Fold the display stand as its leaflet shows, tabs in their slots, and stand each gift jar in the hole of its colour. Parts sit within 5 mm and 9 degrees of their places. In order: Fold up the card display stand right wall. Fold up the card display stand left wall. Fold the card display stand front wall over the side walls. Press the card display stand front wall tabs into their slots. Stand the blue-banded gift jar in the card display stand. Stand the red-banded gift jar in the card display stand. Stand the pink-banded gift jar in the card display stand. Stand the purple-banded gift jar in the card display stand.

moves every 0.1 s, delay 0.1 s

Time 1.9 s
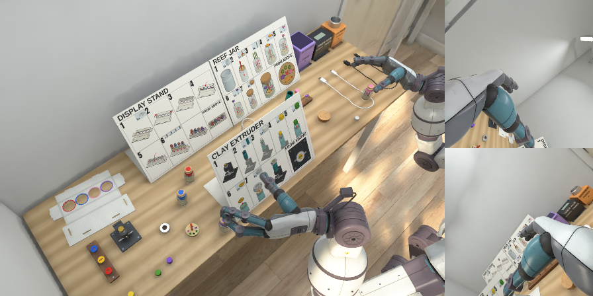C556 R627724481404501471471499596119t521486652i530630654m506630655e732831463 L512694346427508568568509572119t521513652i530370654m506370654e581801294

hold
R500498500 L500498500e500500505
R500493500e494496495 L500493499e499500517
R501487500e491491491 L501487499e498496525
R500482499e491486491 L501482499e499491528
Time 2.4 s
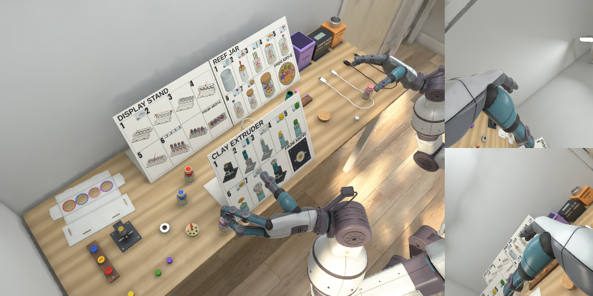C556 R628721481404501471471499596119t521486652i530630654m506630655e729828461 L512691346427508568568509572119t521513652i530370654m506370654e580801300

R500477499e492480493 L501477499e498485527
R501473499e490477495 L500473500e497480527
R501472500501500500500e490476496 L500472500e497478524
R500474500e492477496 L500474500e498479521
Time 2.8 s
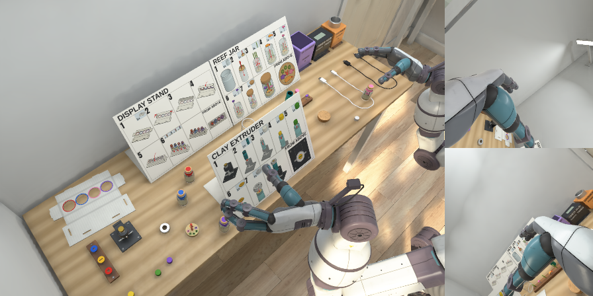C556 R628710481404501471471498596119t521486652i530630654m506630655e725819459 L512679346427508568569509572119t521513652i530370654m506370654e579792311

R500477500e495479496 L500477500e500481518
R500478500e496479496 L500478500501500501500e501481516
R500479500e497480496 L500480500e502483515
R500480500e498481495 L500481500e502483514
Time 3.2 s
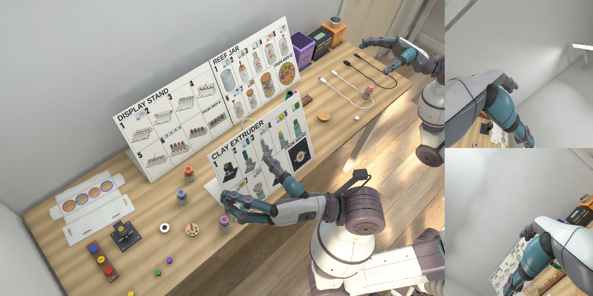C556 R628700481404501471471498596119t521486652i530630654m506630655e723810457 L512670346427507568569509572119t521513652i530370654m506370654e579784318

R500480500e498480496 L500480500e501480514
R500478500e497479496 L500478500e501479516
R500478500e497478496 L500478500e501478516
R500479500e498479495 L501478500e502478516
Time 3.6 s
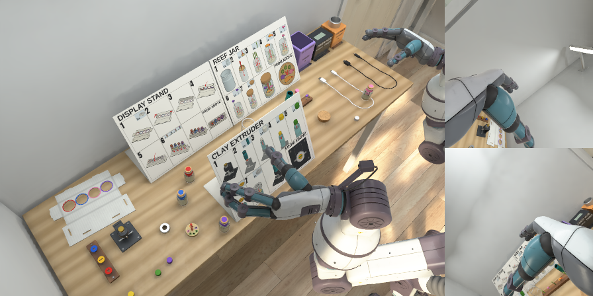C556 R628691481404501471471498596119t521486652i530630654m506630655e722801456 L512661346427507568569509572119t521513652i530370654m506370654e580775324

R500480500e499480494 L501480500e504480516
R500479500e499479494 L500479500e504479516
R500479500e499479494 L500479500e505478518
R500479500e499478493 L500479500e505477520
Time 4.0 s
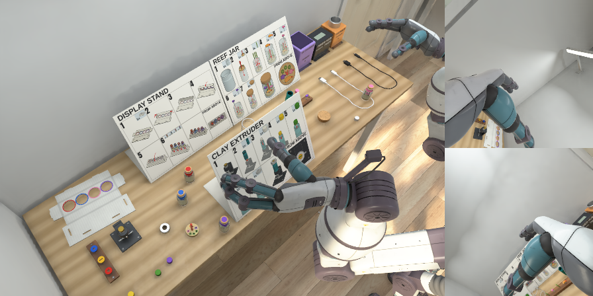C556 R628682481404501471471498596119t521486652i530630654m506630655e722792453 L512652346427507568569509572119t521513652i530370654m506370654e581766331

R500481500e500479491 L500481501e508479523
R499486501e504482487 L499486501e512482522
R499493501499500500500e505488486 L498492501500499499500e513487522
R499499501e502496489 L498499502499499499500e509494520
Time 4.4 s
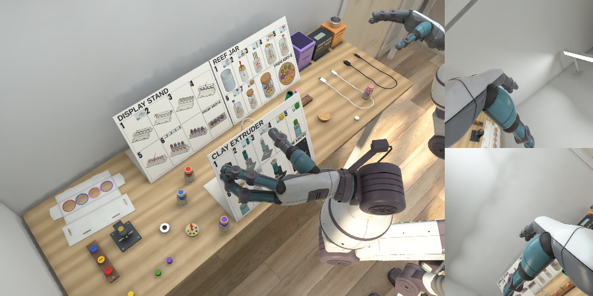C556 R628676481404501471471498596119t521486652i530630654m506630655e723784449 L512645346427507568568509572119t521513652i530370654m506370654e586758340

R499503501e499501495 Le504499512
L499501500500500500500
L500498499
hold
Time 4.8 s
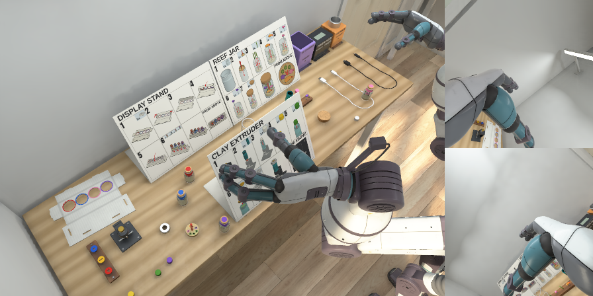C556 R627677481404501471471499596119t521486652i530630654m506630655e723785447 L512646346427508568568509572119t521513652i530370654m506370654e587759343

Rt500501500i500499500m500499500 L502499502t500499500i500501500m500501500
R501501505504500496500t500504501i500496501m500495500e515493519 L507504517496505503500t500496501i500504501m500505500
R501503511508500493500t500507501i500493501m500492500e531486538 L514510535492510507500t500493501i500507501m500508500
R502504516509500492500t500510501i500491501m500490500e532484539 L518513546491512509500t500490501i500509501m500510500
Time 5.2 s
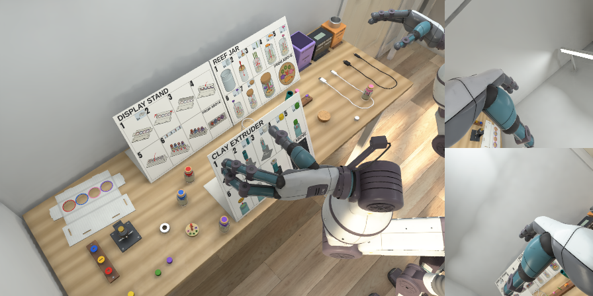C556 R627677483404507472471495596114t522491653i530625655m506625654e729782454 L515648353431509572573517567114t522509653i530375655m506375654e590762343

R503505516509500491500t500511500i500490500m500490500 L520513548491513510500t500489500i500510500m500510500
R502504515510500491500t500510500i500490500m500490500 L519513546491514510500t500490500i500510500m500511500
R500505513510500491500i500491500m500490500 L518514545491514509500i500505500m500505500
R500505513510500491500t500509501i500496500m500496500 L517514546490513509500t500491501i500504500m500504500
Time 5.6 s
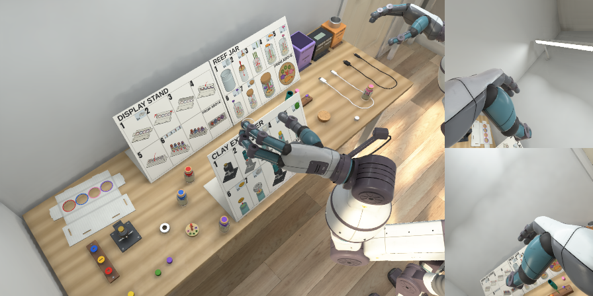C556 R628680489406521473470486595090t522503653i530613655m506614654e736777464 L522653372443511581579533551090t522497653i530387655m506387654e596770341

R501504514510500491500t500502500i500501500 L518513546490513510500t500499500i500499500m500501500
R501505515510500491500t500502500i500499500m500498500 L518513547491514510500t500498500i500502500m500504500
R501505514510500492500t500506500i500495500m500497500 L518513547491514509500t500496500i500503500m500502500
R501505514510500492500t501520499i500486499m500492499 L518512547491514509500t500481499i500513500m500506499
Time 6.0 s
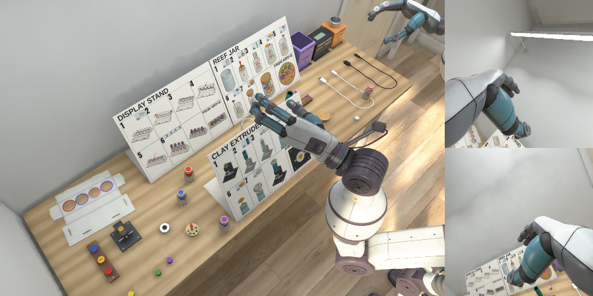C556 R628683496410539478467475591080t522509654i530609655m506609654e743770474 L531660394459517589581552527082t522492654i530390655m506390654e602776335

R501505514510500491500t500499500i500501500m500499500 L518513547490514509500t499500500i500500499m500501500e498501481
R501504513510500491500t499494500i500503500m500501500 L518512547491514509500t500506500i500498500e495498481
R500505513510500491500t499489500i500506500m500503501 L518512547491514509500i500496500e493496484
R500506513510500491500 L518513547491514509500
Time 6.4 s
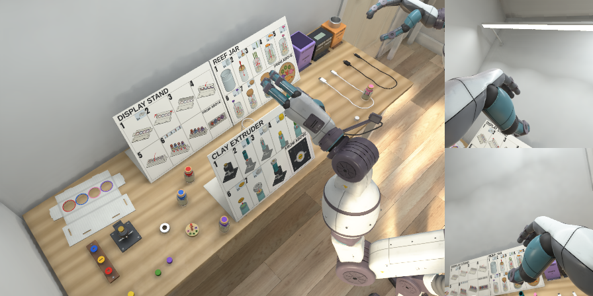C556 R629686501416553485464467587077t521510654i530607655m506607654e748763480 L540666415474526593576565504079t521491654i530392655m506392654e600776328

R500505514510500491500m500501500 L518513547490513509500
R500506514509500491500 L518512548490513510500
R501505513509500492500 L518512548491514510500
R501506513510500492500 L518512548491514509500
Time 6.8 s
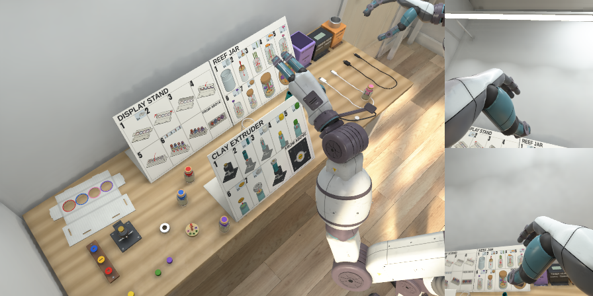C556 R629689508424565493459460582080t521508653i530608655m506608655e752757486 L548672435487537592565573480080t522492654i530392655m506391654e595771325

R500505513510500491500 L518512548490514509500
R500505513510500491500 L518512548490513509500
R500506513510500491500 L517512548491513509500
R500506514510500492500 L518512548491513509500e482476516
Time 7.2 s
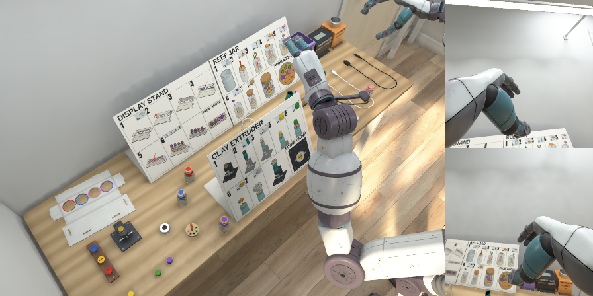C556 R629692513433574504453454575080t521508653i530608655m506608654e755751490 L557678456498549587549576458080t522492654i530392655m506391654e587762327

R500505513509500492500 L518511548490513509500e483475521
R500504508506500495500 L519512549490514509500
L518511549490514509500
L518511549490513509500
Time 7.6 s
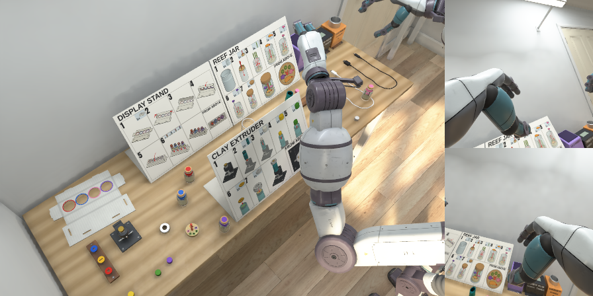C556 R629694517439578511450451571080t521508653i530608655m506608654e756748492 L565684476507562579529574439080t522492654i530392655m506391654e580751337

R500500500500500500500 L519511549491513509500
L519511549491513509500
L519512549490513509500
L519511550490513510500
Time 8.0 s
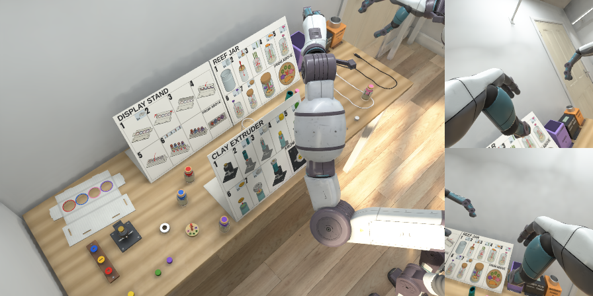C556 R629694517439578511450451571080t521508653i530608655m506608654e756748492 L573690496512573567507567426080t522492654i530392655m506391654e578740354

L519511550490512510500
L519511550491512509500
L519511547491512509500
L513507531494508506500
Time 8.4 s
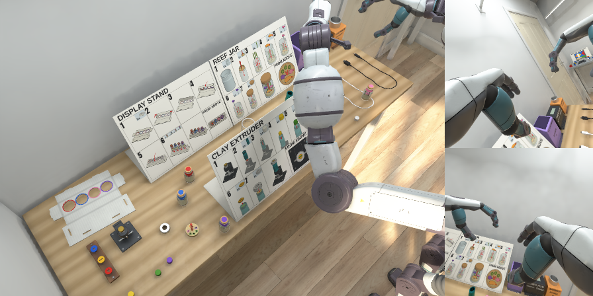C556 R629694517439578511450451571080t521508653i530608655m506608654e756748492 L582696516513583554484555418080t522492654i530392655m506391654e581728374

L504501512
L499499500500500501500
hold
L499499499
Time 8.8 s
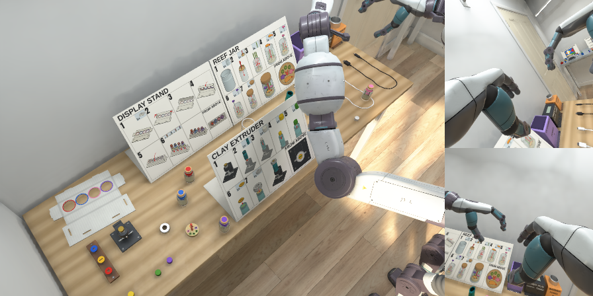C556 R629694517439578511450451571080t521508653i530608655m506608654e756748492 L583696519512585552480553418080t522492654i530392655m506391654e582726377

hold
L500501502
R500501501 L499501502
hold
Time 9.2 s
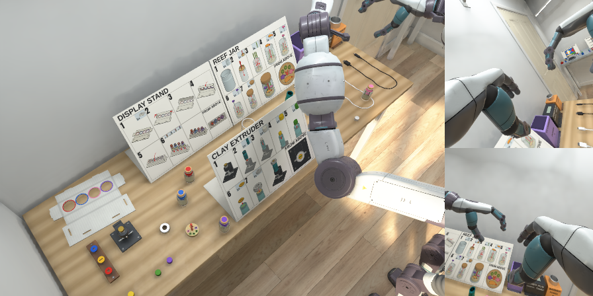C556 R629694518439578511450451571080t521508653i530608655m506608654e756748492 L583696520512585552480553418080t522492654i530392655m506391654e582726378

R500500500
hold
hold
Re507492504
Re518481510
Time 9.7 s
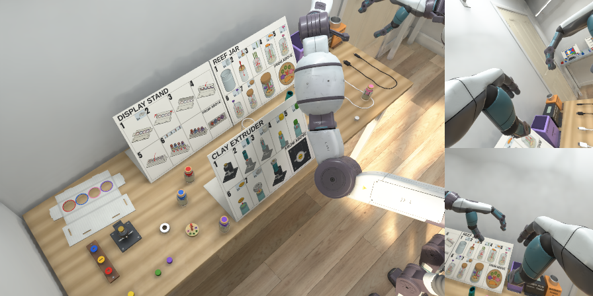C556 R629694518439578511450451571080t521508653i530608655m506608654e757747493 L583696520512585552480553418080t522492654i530392655m506391654e582726377

Re525473514
Re527470515 L501500500
Re526469514
Re524468512
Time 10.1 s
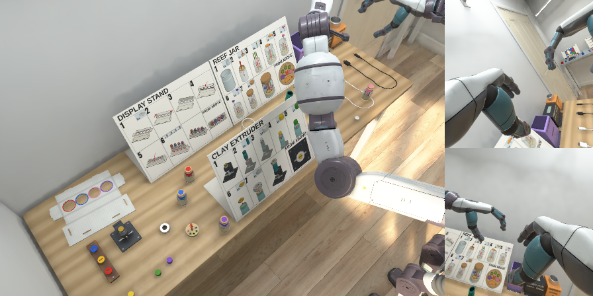C556 R629694518439579511450451571080t521508653i530608655m506608654e765738497 L583696520512585552480553418080t522492654i530392655m506391654e582726377

Re523468510
R501500501e521468509
Re519470507
Re517469506
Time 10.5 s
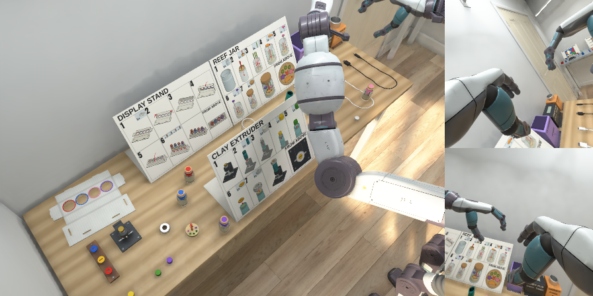C556 R629694518439579511450451571080t521508653i530608655m506608654e777722502 L583696520512585552480553418080t522492654i530392655m506391654e582726378

Re516468506
R501500500e515470505
Re513471504
R501498500500500500500e512470503
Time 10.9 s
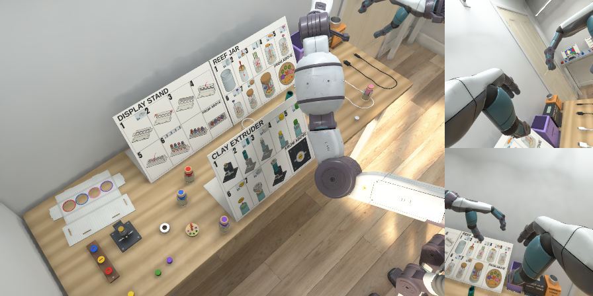C556 R629694518439578511449451571080t521508653i530608655m506608654e783709505 L583697520512585552480553418080t522492654i530392655m506391654e582725378

R501500501e511472502
Re509473502
Re509473501
Re508474500
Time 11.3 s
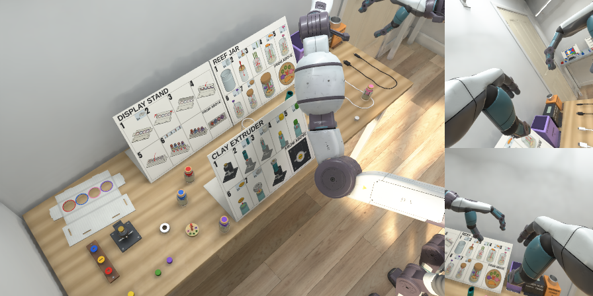C556 R629694518439579511450451571080t521508653i530608655m506608654e787698505 L583696520512585552480553418080t522492654i530392655m506391654e582726378

Re507473500
Re506474500
Re505474499
Re505474498
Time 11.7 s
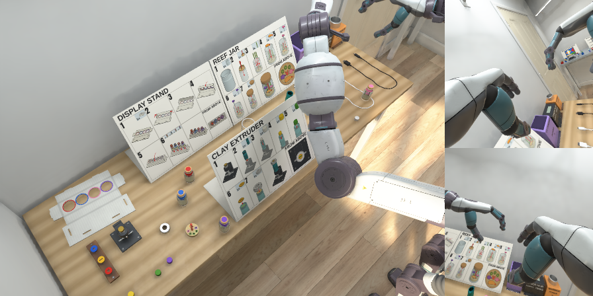C556 R629694518439579511449451571080t521508653i530608655m506608654e790687505 L583697520512585552480553418080t522492654i530392655m506391654e582725378

Re505475498
R501501500e504476498
Re503478498
Re501475497
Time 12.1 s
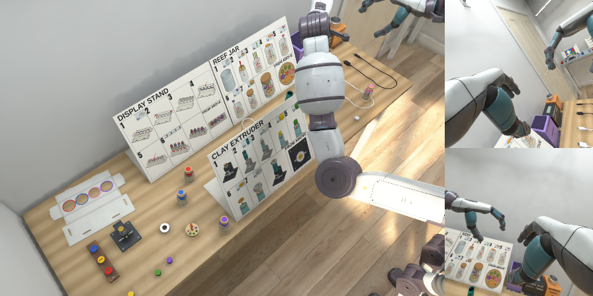C556 R629694518439579511449451571080t521508653i530608655m506608654e791679504 L583697520512585552480553418080t522492654i530392655m506391654e582726377

R500500500e503476497
Re500474496
Re501476496 Le500499499
Re500475495
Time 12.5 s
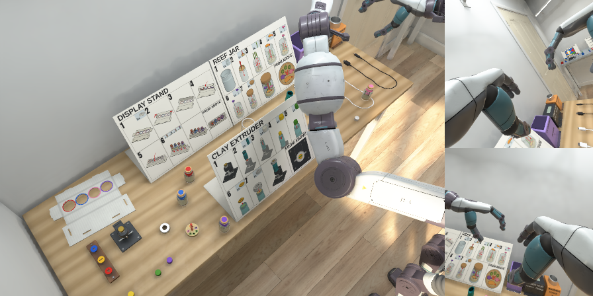C556 R629694518439579511449451571080t521508653i530608655m506608654e792666503 L583696520512585552480553418080t522492654i530392655m506391654e582725377

Re499476495
Re500473494
Re500478495
R501500500
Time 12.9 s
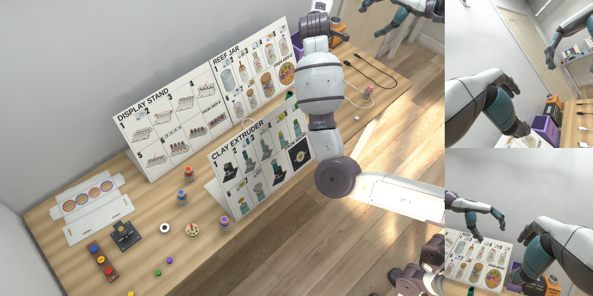C556 R629694518439578511449451571080t521508653i530608655m506608654e791656501 L583696520512585552480553418080t522492654i530392655m506391654e582725377

hold
hold
hold
hold
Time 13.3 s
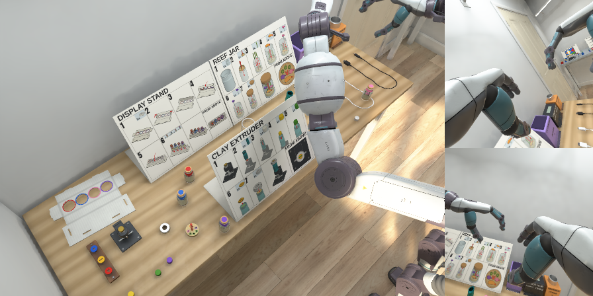C556 R630694518439579511449451571080t521508653i530608655m506608654e791656500 L583696520512585552480553418080t522492654i530392655m506391654e582725377

hold
B502502501
B504505504
B507508507
B510512509
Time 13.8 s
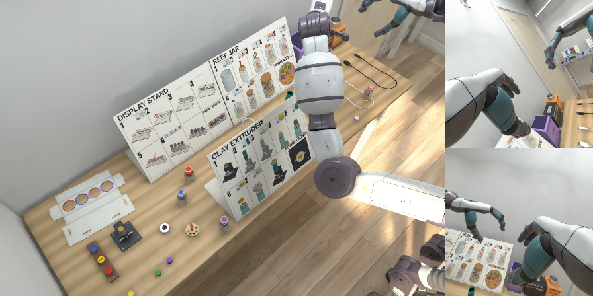C556 R627694517439579510449451571080t521508653i530608655m506608654e788656501 L581696519512585552480553418080t522492654i530392655m506391654e580725376

B514515511
B516518513
B518521516
B521524518
